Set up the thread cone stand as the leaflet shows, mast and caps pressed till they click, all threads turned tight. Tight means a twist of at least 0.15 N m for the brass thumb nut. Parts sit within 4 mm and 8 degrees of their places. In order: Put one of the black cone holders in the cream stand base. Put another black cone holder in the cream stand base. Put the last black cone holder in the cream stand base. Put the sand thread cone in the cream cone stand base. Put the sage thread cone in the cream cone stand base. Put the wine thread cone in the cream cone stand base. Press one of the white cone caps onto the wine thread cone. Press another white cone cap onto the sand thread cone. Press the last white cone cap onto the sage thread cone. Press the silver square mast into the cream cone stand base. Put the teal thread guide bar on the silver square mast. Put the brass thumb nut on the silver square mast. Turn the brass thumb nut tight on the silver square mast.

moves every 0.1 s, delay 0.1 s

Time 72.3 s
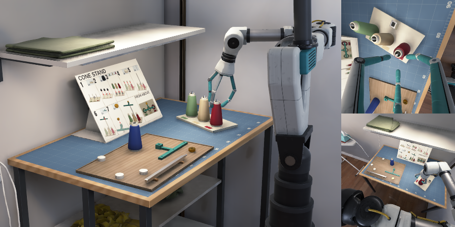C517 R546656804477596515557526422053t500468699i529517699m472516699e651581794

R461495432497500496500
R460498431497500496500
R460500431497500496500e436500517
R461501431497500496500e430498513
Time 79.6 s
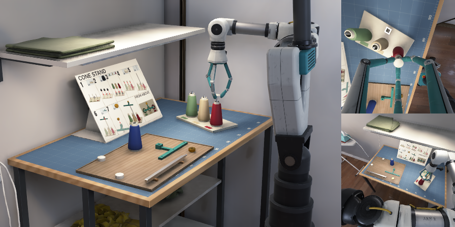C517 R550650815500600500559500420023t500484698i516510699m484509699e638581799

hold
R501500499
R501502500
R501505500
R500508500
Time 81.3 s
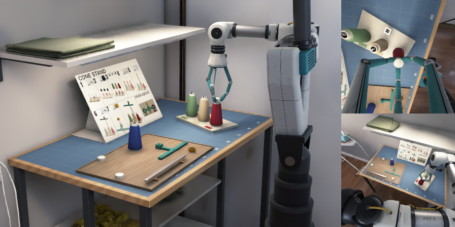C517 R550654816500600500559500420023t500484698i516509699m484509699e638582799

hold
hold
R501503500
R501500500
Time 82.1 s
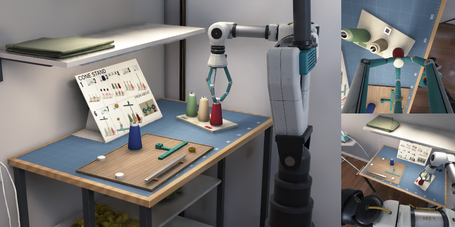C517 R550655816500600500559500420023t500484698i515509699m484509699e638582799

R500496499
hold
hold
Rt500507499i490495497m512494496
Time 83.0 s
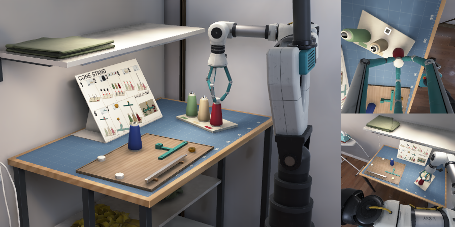C517 R550654816500600500559500420028t500482699i517511699m481511700e638582799

R497489491501497500500t500494500i505502499m496502499
R493484481501493500500t500494501i504502501m496502500
R485484465502487499500t500496501m498501500e488497504
R479487450503481498500t500498501i501501501e481494506
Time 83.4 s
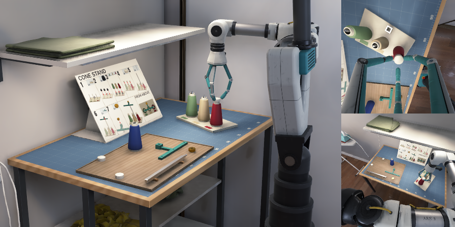C517 R549650812500600501564501423039t500475699i522513699m477513699e637581799

R474491439504477497500e473497506
R472494434504475497500t500499500e466498507
R472496431504474497500e461498507
R471498431504474498500m500500501
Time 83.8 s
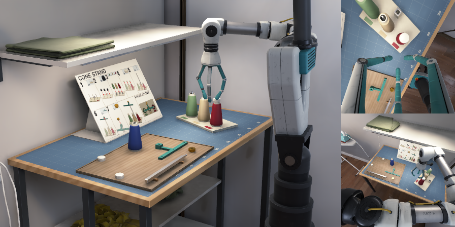C517 R541649793502600506581502442040t500474699i522513700m477513699e627580801

R469499431504474498500
R467501433504474498500
R463503434504473498500
R459506436504473498500e432499497
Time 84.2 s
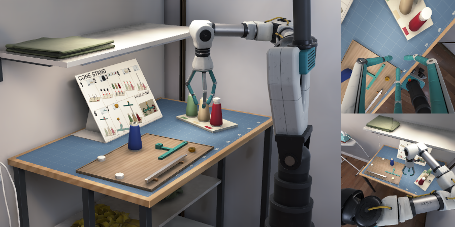C517 R532649776502599510593502463040t500474699i522513700m477513700e615580802

R455508438505474499500
R452511440505474499500
R449513442505474500500
R447515445504475500500
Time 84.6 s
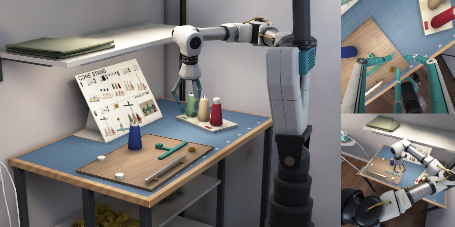C517 R517652755500599517600501494040t500474699i522513700m477513700e586580798

R445517449504475501500
R443519451504476501500e435505471
R441521454504477502500
R440522457504477502500
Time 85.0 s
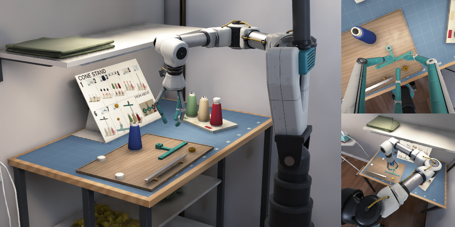C517 R499658740495598520598501519040t500474699i522513700m477513700e564581789

R439523459504478502500
R439524461504478502500
R438525462504478502500
R438525463504478502500
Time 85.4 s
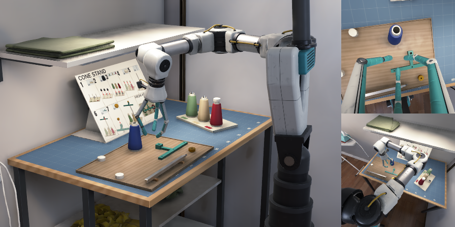C517 R480666728489597522591501542040t500474699i522513700m477513700e548584777

R436524465504479503500
R435523468504479503500
R433521475503481503500
R433518484503483502500
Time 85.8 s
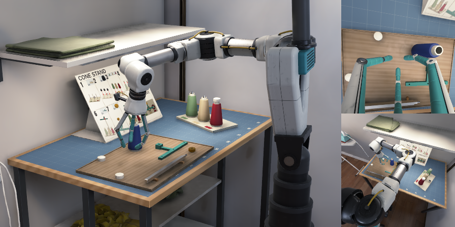C517 R460673718483596523580500560040t500474699i522513700m477513700e535588762

R441512496502488502500
R453507506
R470502509
R484500507
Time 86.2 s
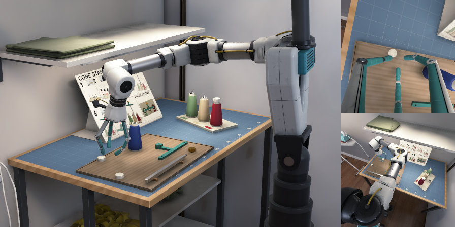C517 R443677718480595522573499568040t500474699i522513700m477513700e529591753

hold
hold
hold
hold
Rt500491501i495497501m506497501
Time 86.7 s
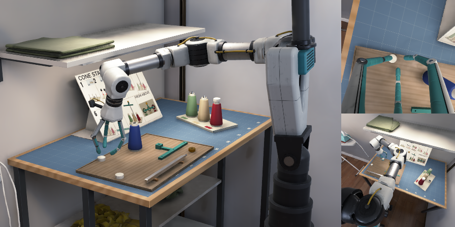C517 R442677718479595522573500569040t500474699i522513700m477513700e529591752

Ri496498501m505498501
Rt500491501i496497501m505497501
Rt500492500i494496500m506496500
Rt500493500i494496500m507496500
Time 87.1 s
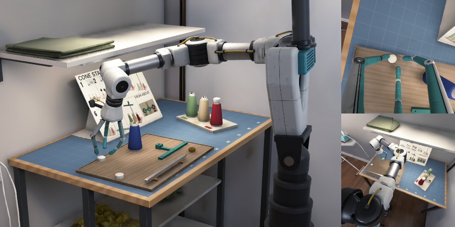C517 R442677718479595522573500569038t500462700i517510701m484510701e529591753

Rt500493499i493496499m507496498
Rt500494499i493496499m506496499
hold
Rt500498500m502499500
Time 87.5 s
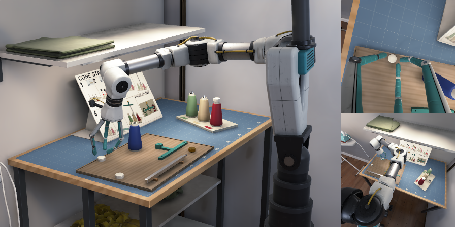C517 R442677719479595522573500568031t500454699i508505700m492505700e529591753

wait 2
R500503498
R500508498
R500512498
R500514499
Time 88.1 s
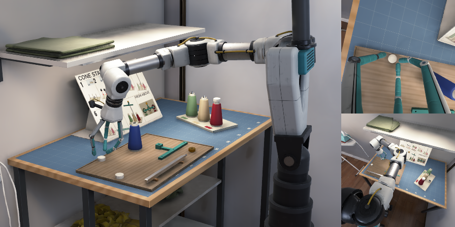C517 R441678718479595522573500568030t500453699i507504700m492504700e529592752

R501513499
R501512499
hold
hold
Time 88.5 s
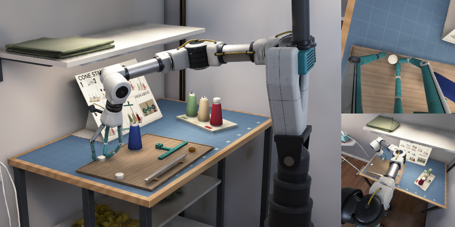C517 R441682718479595522573500568030t500453699i507504700m492504700e529594751

hold
hold
Rt500505500i496498500m504497500
hold
Rt500505500i496497500m504497500
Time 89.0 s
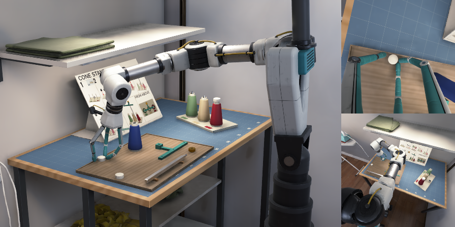C517 R441683718479595522573500569028t500454700i507504700m493504700e529594751

Rt500505500
Rt500505500
Rt500505500
Rt500501500i496499499m503499499
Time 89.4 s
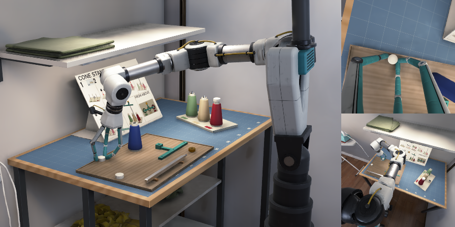C517 R441683718479595522573500568020t500461700i506502700m495502700e529594751

Rt500505499i490496496m509496496
Rt500510498i484492493m515492493
Rt500513497i482491491m518491492
Rt500508499i487494495m512494495
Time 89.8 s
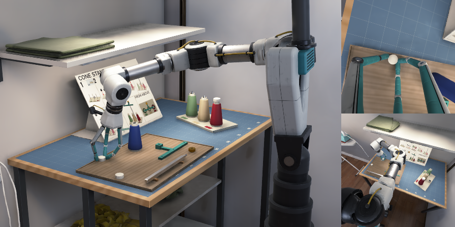C517 R441683718479595522573500568018t500463699i504501700m496501700e529594751

Rt500507499
Ri488494495
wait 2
R505489496
R511481492
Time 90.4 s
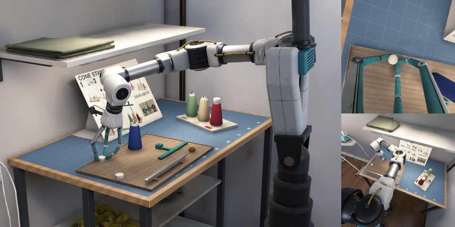C517 R442683718479595522573500568018t500463699i504501700m496501700e529594752

R527479482
R544484474
R559488478500501500500
R566487491500503500500
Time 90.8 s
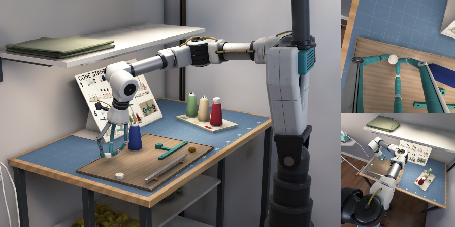C517 R452678713478595522573501569018t500463699i504501700m496501700e532591757

R565482513500505499500t500509499i486493494m514493494
R560479533500506499500t500510498i484492493m516492493
R553476548500507499500t500511498i483491492m517491492e543482549
R547475556500508499500
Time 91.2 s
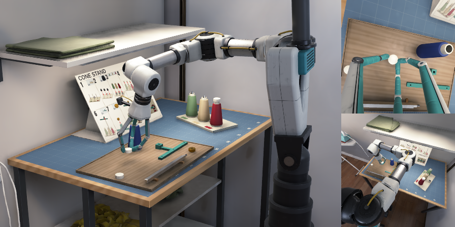C517 R471672720479595523576501565017t500464699i504501700m496501700e542587770

R543474559500508499500
R542474560500508499500
R541474561500508499500t500507499i488494495m512494495
R541475561500508499500
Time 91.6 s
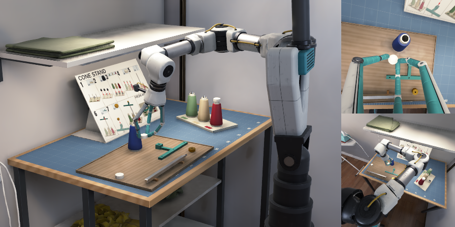C517 R483664739481595525581501558017t500464699i504501700m496501700e558581785

R541476561501508499500
R541477561501507499500
R541477562501507499500e564490526
R541478562500508499500e566491523
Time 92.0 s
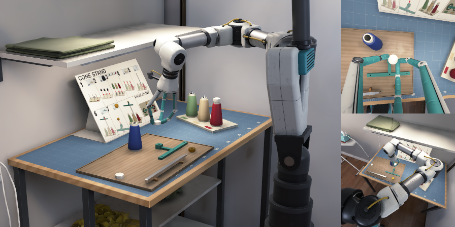C517 R495658758483595526586501552018t500464699i504501700m496501700e576578795

R542480563500508499500e567493519
R542481562500508500500e567495515
R542482562500508500500
R542483563500508500500
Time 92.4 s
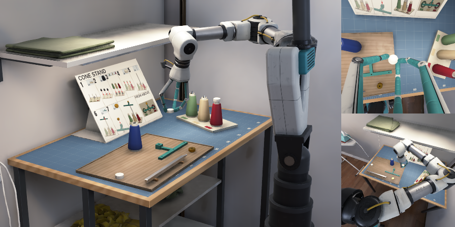C517 R508652778486595527590501544018t500464699i504501700m496501700e596576800

R541484564501508500500
R542486564501508499500
R542487563501508499500
R543488563501508499500
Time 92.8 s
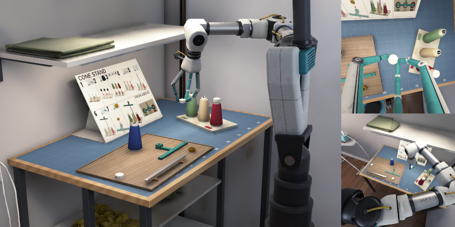C517 R520648798488595528593501537018t500464699i504501700m496501700e614577802

R542488564501508500500
R542489564501508500500
R542493564501508500500
R541498561500508500500
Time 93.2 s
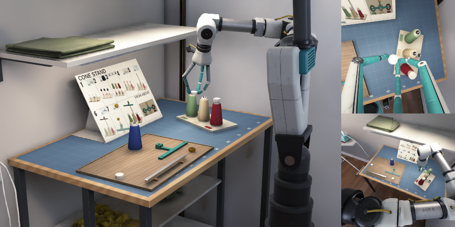C517 R531645816490595529595500530018t500464699i504501700m496501700e626578801

R533508549500506500500
R524516534501504500500
R514515518501502500500
hold
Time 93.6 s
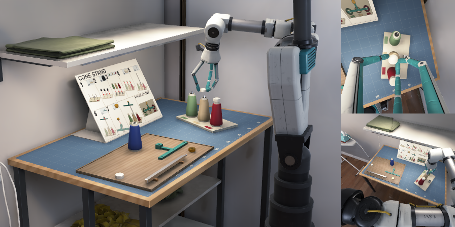C517 R541649832492595530597501524018t500464699i504501700m496501700e635580799

hold
hold
R500499499
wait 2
R500501498
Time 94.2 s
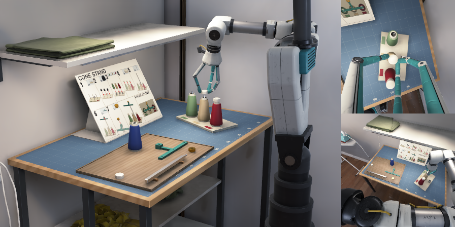C517 R542650833492595530597500523018t500464699i504501700m496501700e636580799

R500503497
R500506497
R500508497
R500508498
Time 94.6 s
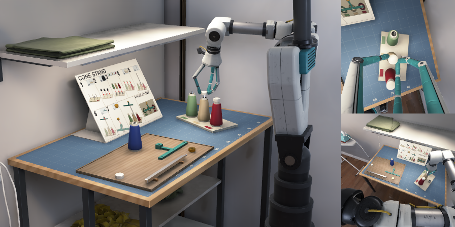C517 R542651833492595530597500523018t500464699i504501700m496501700e636580799

R500508498
hold
hold
hold
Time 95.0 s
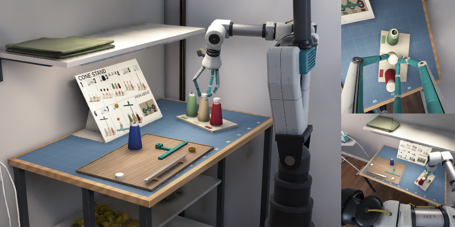C517 R542654833492595530597500523018t500464699i504502700m496501700e636580799

Rt500512498i482491492m518491492
Rt500523494i470483483m530484483
Rt500536488i456475469m544476470
R501500499t500534490i458476472m542477473
Rt500524494i467481480m533482481
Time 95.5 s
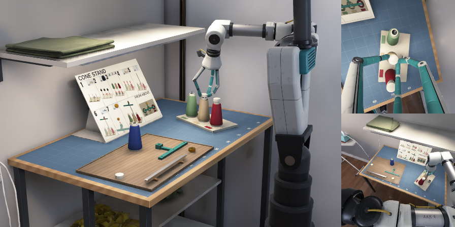C517 R542654833492595530597500523014t500467698i503502700m497501699e636580799

R501500499
R501502499
R501504499
R501506499t500525494i464479478m535480479
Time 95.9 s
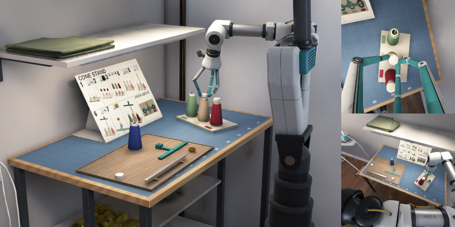C517 R542654833492595530597501523015t500467698i504502700m497502699e636580799

R501507499t500529492i460477474m539478475
Rt500533490i456475470m542476471
Rt500535489i454474468m544475469
Rm543475470
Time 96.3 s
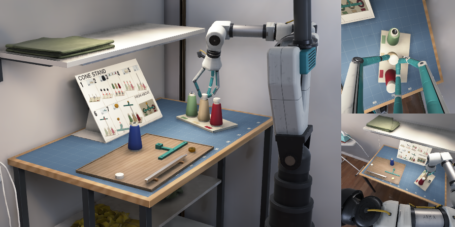C517 R542655832492595530597501523014t500467698i504501700m498501698e636580799

Ri454475468
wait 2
R501503499
R501501499
R501498499
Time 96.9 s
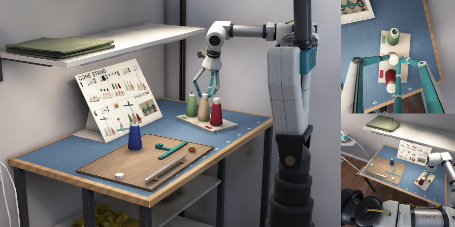C517 R542655832492595530597501523014t500467697i504501700m498501698e636581799

R501495499
R501494499
hold
Rt500531491i458477472m539477474
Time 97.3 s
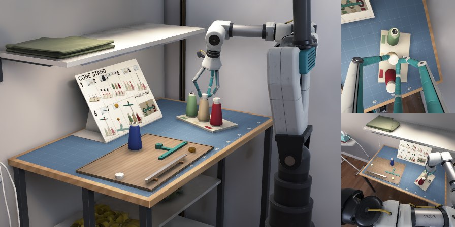C517 R542655832493595530597500523014t500467697i504501700m498501698e636581799

Rt500534489i454475468m543475470
hold
hold
Rt500518496i475486487m523487488
R500495499500501501500t500501500i500500501m500500501
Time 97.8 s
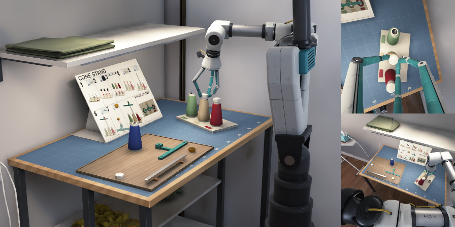C517 R542655833493595530597500523014t500466697i504501700m498501698e636580799

Rt500499500i501500500m499500500
R500496499500500501500t500499500i501500500m499501500
R500496499t500500499i501500499m499500499
R500494497t500499500i501501499m499500499
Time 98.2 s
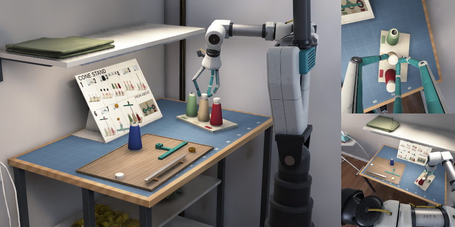C517 R542654833492595530597501523021t500463698i507503701m495503699e636580799

R498486493t500496501i506504499m493504500
R494480486t500495501i510507499m486508500
R485481469t500497501i514509500m483510500
R477487453t500500501i511507500m489506500e478495505
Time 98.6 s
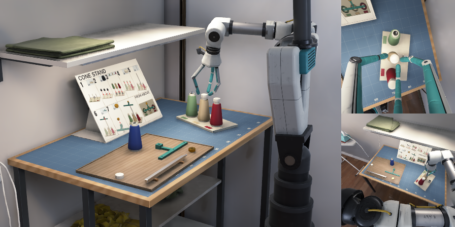C517 R541650831492595530597501523037t500459699i514508699m485509699e636580799

R470496440t500503501e470493507
R466504433501500500500t500504501e462494506
R465509431t500504500
R465511430t500504500
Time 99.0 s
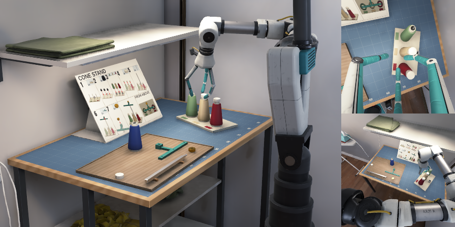C517 R532649813492595531597501523048t500462700i523513700m478513699e628578801

R465512430t500504500
R465513430500500500500t500504500
R465513430t500504500e439499498
R465513430501500500500t500504500
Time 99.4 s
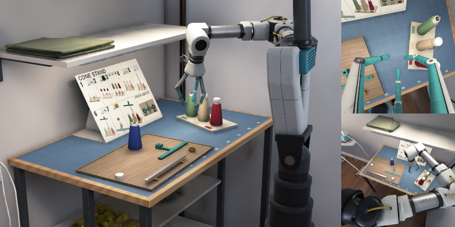C517 R520654790492595531597501523044t500468700i523513700m478513699e607578802

R465513429t500505500
R465513429t500504500
R465513430t500503500
R465513430e432505479
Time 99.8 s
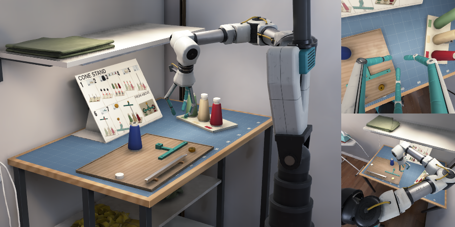C517 R511658771492594532597500523041t500473700i523513700m478513699e591578799

R465513430
R465513430501500501500
R465512430
R465513430
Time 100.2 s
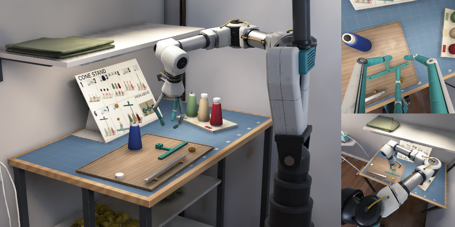C517 R499662748492594533597500523040t500473700i523513700m478513699e563580788

R465513430
R465513430
R465513429
R465513429501500500500e447510445
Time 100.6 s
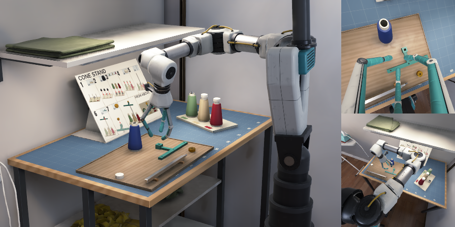C517 R488667726492594533597500523040t500473700i523513700m478513699e545585774

R465512430
R465512430
R465513430
R466513430
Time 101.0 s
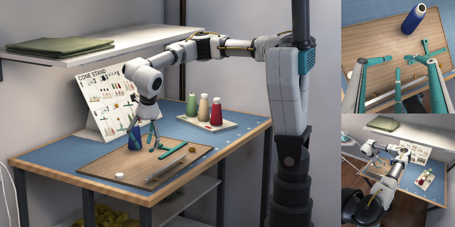C517 R479670708493594534597499523040t500473700i523513700m478513699e533587759

R466513431
R467512433501499502500
R471511441
R477509452
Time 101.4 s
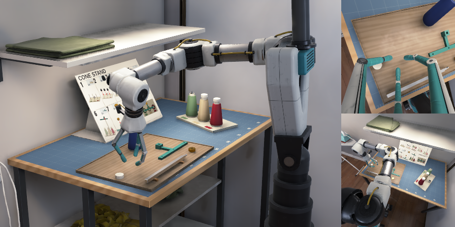C517 R468675687493594535597499523040t500473700i523513700m478513699e522590738

R485505468500500501500
hold
hold
hold
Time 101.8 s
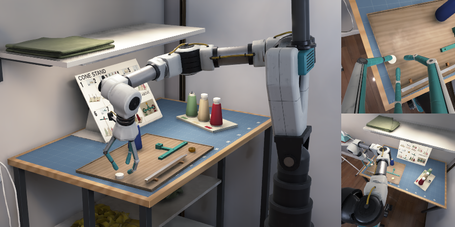C517 R463677677492593535597500523040t500473700i523513700m478513699e519592724

hold
hold
Rt500483500i488493500m511494501
hold
Rt500484500i488493500m512493500
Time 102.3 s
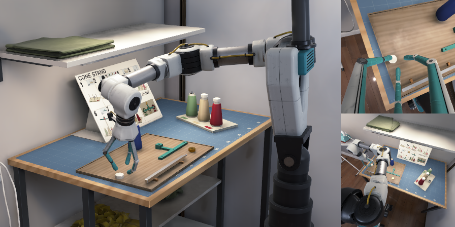C517 R463677677492593535597500523039t500469700i521512700m479512699e519592724

Ri493496500m507496500
hold
Rm502499500
hold
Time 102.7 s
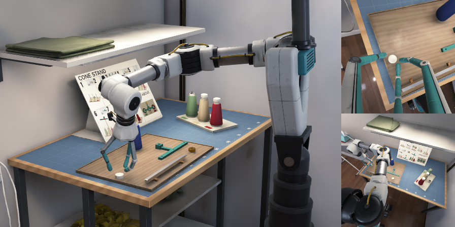C517 R463677677492593535597500523030t500454700i507504700m492504700e519592724

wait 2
R500503500497500500500
R501508500495500499500
R501513500495500499500
R501515500
R500514499
